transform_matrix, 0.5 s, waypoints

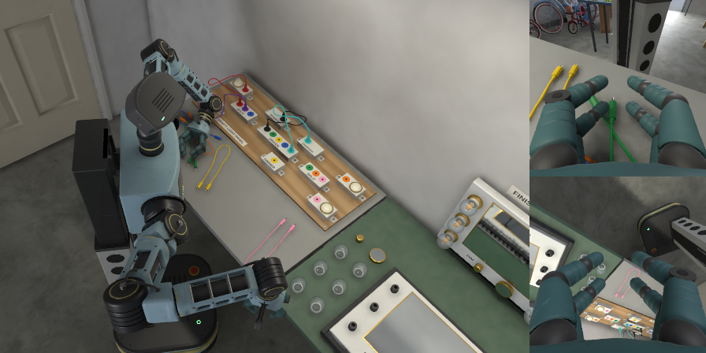R 309 -439 303, 5 12 -99, -92 40 0, 31, tips 19 -24 131, 19 24 131, -19 24 131, -19 -24 131. L 156 318 45, -48 -82 -31, -86 50 0, 21, tips 19 18 131, 19 -19 131, -19 -19 131, -19 18 131. Base. Camera 137 -934 1500, 16 60 -79, 98 -17 7
right matrix: -0.398 -0.916 0.051 0.309 -0.908 0.401 0.124 -0.439 -0.135 0.003 -0.991 0.303; gripper: 0.031; thumb: 0.019 -0.024 0.131; index: 0.019 0.024 0.131; middle: -0.019 0.024 0.131; ring: -0.019 -0.024 0.131
left matrix: -0.159 -0.864 -0.479 0.156 -0.271 0.504 -0.820 0.318 0.949 -0.001 -0.314 0.045; gripper: 0.021; thumb: 0.019 0.018 0.131; index: 0.019 -0.019 0.131; middle: -0.019 -0.019 0.131; ring: -0.019 0.018 0.131
base: 0.000 0.000 0.000

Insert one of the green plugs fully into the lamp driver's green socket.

right matrix: -0.398 -0.916 0.051 0.310 -0.907 0.401 0.126 -0.439 -0.136 0.004 -0.991 0.303; middle: -0.019 0.024 0.130
left matrix: -0.159 -0.865 -0.476 0.143 -0.275 0.502 -0.820 0.324 0.948 0.001 -0.318 0.031; gripper: 0.022; thumb: 0.019 0.019 0.131; ring: -0.019 0.019 0.131
